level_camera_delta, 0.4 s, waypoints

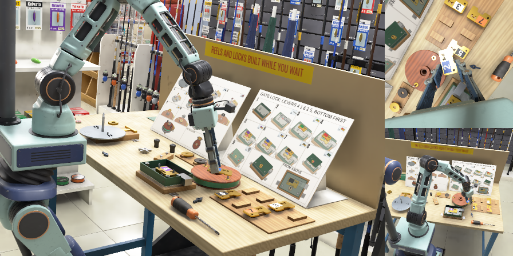R 118 526 1524, 28 96 -4, -14 0 -99, 41. Base. Camera 1480, 3 27 96, 100 -9 0

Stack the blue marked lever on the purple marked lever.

R412500539497554499488 B500500500
